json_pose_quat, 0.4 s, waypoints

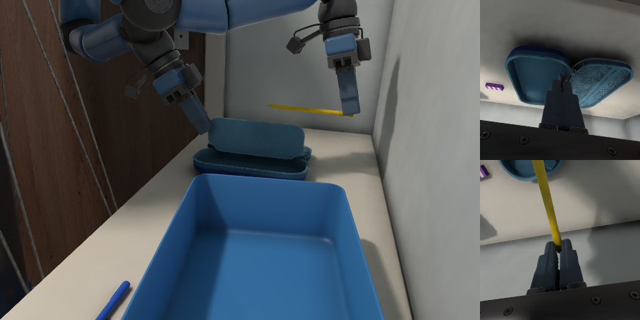R 643 1 141, 23 -23 -94, 24 95 -18, 8. L 370 40 76, 57 -6 -82, 13 99 1, 1. Base. Camera 506 -757 317, -7 93 -36, 99 9 4
{"right": {"position": [0.643, 0.001, 0.141], "rotation": [0.129, 0.110, 0.980, -0.104], "gripper": 0.008}, "left": {"position": [0.370, 0.040, 0.076], "rotation": [0.299, 0.063, 0.952, -0.013], "gripper": 0.001}, "base": [0.000, 0.000, 0.000]}

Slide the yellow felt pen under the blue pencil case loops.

{"right": {"position": [0.653, 0.025, 0.086], "rotation": [0.122, 0.057, 0.985, -0.111], "gripper": 0.000}, "left": {"position": [0.370, 0.040, 0.077], "rotation": [0.300, 0.063, 0.952, -0.013], "gripper": 0.000}}
